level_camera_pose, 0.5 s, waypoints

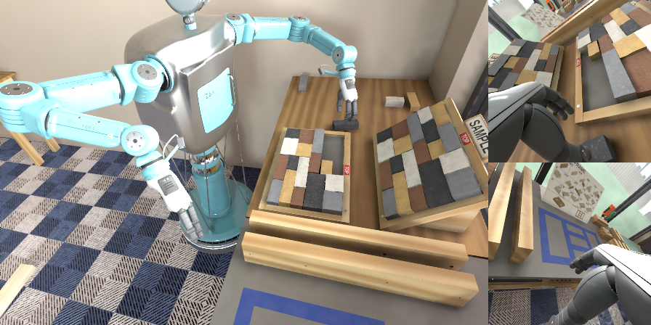R -196 551 416, 0 100 0, 56 0 -83, 96, tips 15 -12 123, 21 106 124, 4 106 125. L 333 641 955, -5 100 1, -20 -2 98, 57, tips 15 -11 124, 21 -83 125, 5 -83 125. Base. Camera 715, -7 67 74, 100 10 0
R451638354500600500556500417096t500500500i500500500m500500500 L583660489495600501480498598057t500500500i500500500m500500500 B500500500

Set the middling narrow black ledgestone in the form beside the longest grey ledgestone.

L589663495500600500503500600058
